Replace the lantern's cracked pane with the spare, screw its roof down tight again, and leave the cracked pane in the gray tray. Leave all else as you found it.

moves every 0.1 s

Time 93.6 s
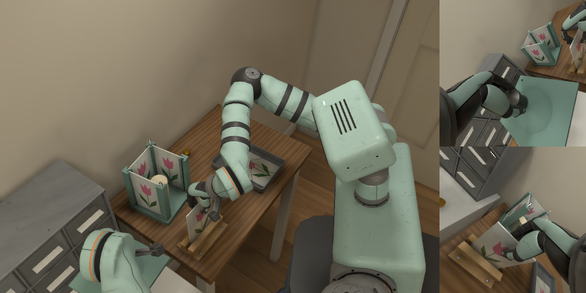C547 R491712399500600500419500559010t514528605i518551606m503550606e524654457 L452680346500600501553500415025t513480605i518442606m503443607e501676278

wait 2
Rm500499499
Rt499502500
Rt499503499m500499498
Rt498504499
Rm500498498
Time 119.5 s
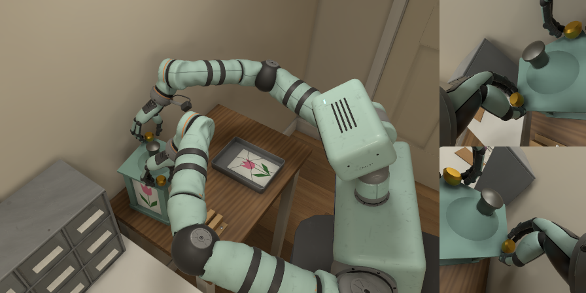C547 R454695451500600501414500449034t513516605i520563605m505563605e541670487 L467696410500600500597500525033t513483604i520438605m505438605e495656338

R500499499499469500500 L501496499500468500500
R500499498499489500500
R501498497
hold
hold
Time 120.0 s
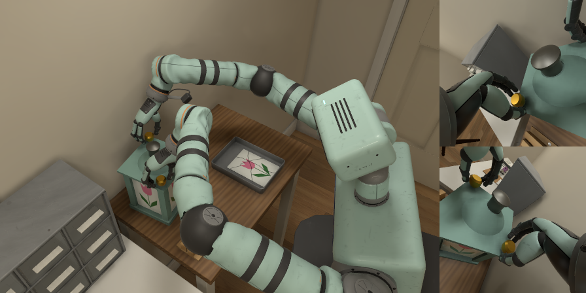C547 R454695450500600500425500434034t513516605i520563605m505563605e538672484 L467695410500600500591500542033t513483604i520438605m505438605e499651345

hold
L502499499
L502500499
hold
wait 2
Rt500506500i500495500m500494500 Lt500494500i500505500m500505500
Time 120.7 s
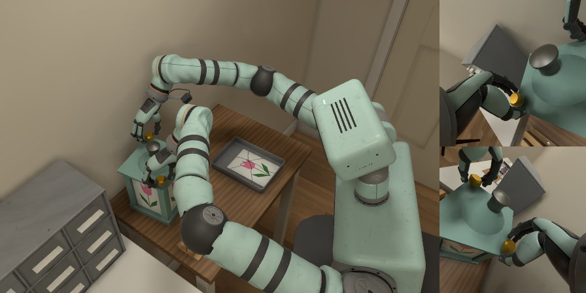C547 R454696450500600500425500434034t513516605i520563605m505563605e538672484 L467696410500600500591500542033t513483604i520438605m505438605e499651345

Rt500511500i500489500m500489500 Lt500490500i500511500m500511500
Rt500504499i499499500m500498499 Lt500496500i500502500m500501500
Rt500508498i499497499m500497498 Li500501500m500501500
Rt501512497i499497499m500496498 Lt500497499i499502499m500502499
Rt501513497i499495499m500494499 Lt501491498i499506499m500506499
